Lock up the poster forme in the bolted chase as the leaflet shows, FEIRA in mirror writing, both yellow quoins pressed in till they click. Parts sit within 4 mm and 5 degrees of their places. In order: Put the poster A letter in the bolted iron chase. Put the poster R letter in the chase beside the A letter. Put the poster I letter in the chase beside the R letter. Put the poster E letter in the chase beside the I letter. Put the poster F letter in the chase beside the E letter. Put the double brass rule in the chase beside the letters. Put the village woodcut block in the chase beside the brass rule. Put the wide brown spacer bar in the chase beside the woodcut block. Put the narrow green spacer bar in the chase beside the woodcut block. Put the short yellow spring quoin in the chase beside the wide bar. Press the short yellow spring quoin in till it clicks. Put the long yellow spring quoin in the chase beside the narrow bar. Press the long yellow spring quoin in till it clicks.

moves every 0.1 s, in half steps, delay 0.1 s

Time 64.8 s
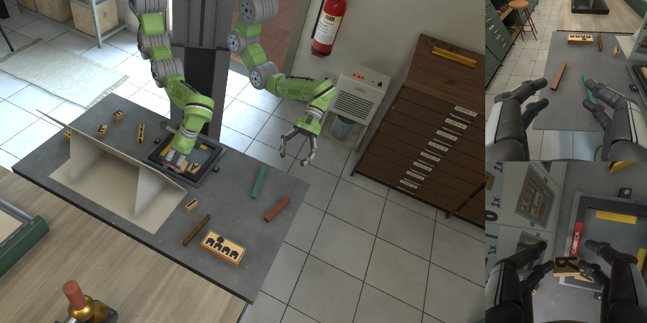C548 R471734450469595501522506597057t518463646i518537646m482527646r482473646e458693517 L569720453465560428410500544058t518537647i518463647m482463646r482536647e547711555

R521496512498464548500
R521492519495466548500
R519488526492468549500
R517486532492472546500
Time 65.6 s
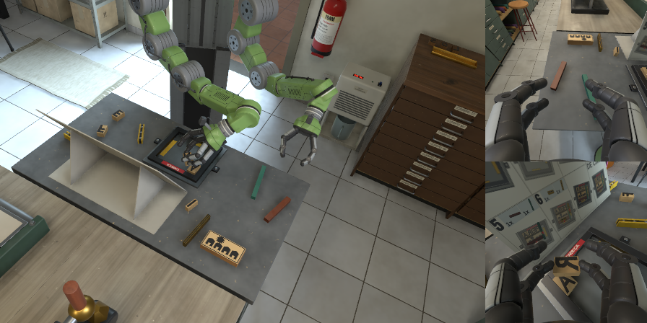C548 R479730456423557472472508596057t518463646i518537646m482527646r482473646e473703528 L569720454465560428410500544058t518537647i518463647m482463646r482536647e547711555

hold
R499498502499500502500
hold
hold
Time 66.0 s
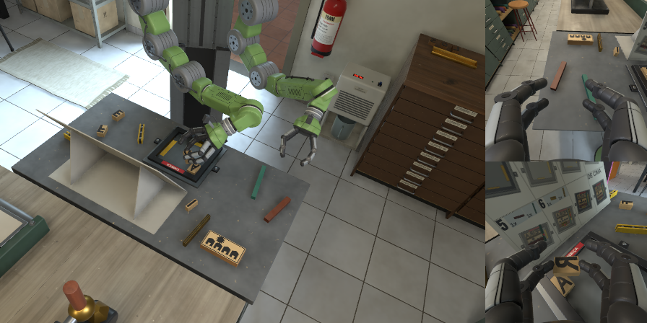C548 R480729458421552469468508595057t518463646i518537646m482527646r482473646e473704530 L569720453465560428410500544058t518537647i518463647m482463646r482536647e547711555

hold
hold
R496500502
R493502503
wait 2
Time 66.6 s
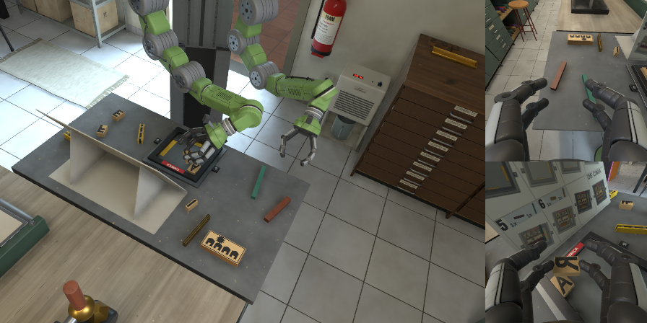C548 R479730458421552469468508595057t518463646i518537646m482527646r482473646e473705530 L569720454465560428410500544058t518537647i518463647m482463646r482536647e547711555

hold
B500502498
B500508492
B501515483
